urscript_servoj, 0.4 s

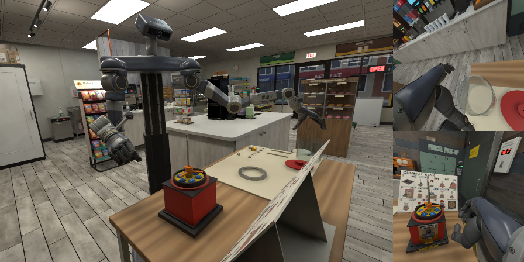R joints 53 9 -46 105 44 -52 -3, 536 -144 1087, 35 55 -76, 92 -6 38, 8, tips 17 31 106, 18 64 108, 7 43 74, -10 40 66, -21 39 59. L joints 71 64 -32 38 28 -59 12, 440 771 1072, 10 -5 -99, -49 -87 -1, 96, tips 15 32 111, 21 -125 112, 4 -126 112, -13 -126 109, -30 -121 88. Torso joints 748. Base. Camera 1130 -170 1314, -91 35 -22, 37 93 -4
servoj([0.9266, 0.1503, -0.8030, 1.8289, 0.7621, -0.9136, -0.0462]) # right
rq_move(234) # right
set_thumb([0.017, 0.031, 0.106]) # right
set_index([0.018, 0.064, 0.108]) # right
set_middle([0.007, 0.043, 0.074]) # right
set_ring([-0.010, 0.040, 0.066]) # right
set_little([-0.021, 0.039, 0.059]) # right
servoj([1.2346, 1.1172, -0.5577, 0.6661, 0.4894, -1.0304, 0.2020]) # left
rq_move(0) # left
set_thumb([0.015, 0.032, 0.111]) # left
set_index([0.021, -0.125, 0.112]) # left
set_middle([0.004, -0.126, 0.112]) # left
set_ring([-0.013, -0.126, 0.109]) # left
set_little([-0.030, -0.121, 0.088]) # left
set_torso([0.748])
set_base([0.000, 0.000, 0.0000])

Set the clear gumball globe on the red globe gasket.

set_thumb([0.018, 0.030, 0.106]) # right
set_little([-0.021, 0.040, 0.059]) # right
servoj([1.2294, 1.1240, -0.5560, 0.6447, 0.4824, -1.0090, 0.2052]) # left
set_base([0.000, 0.000, -0.0002])
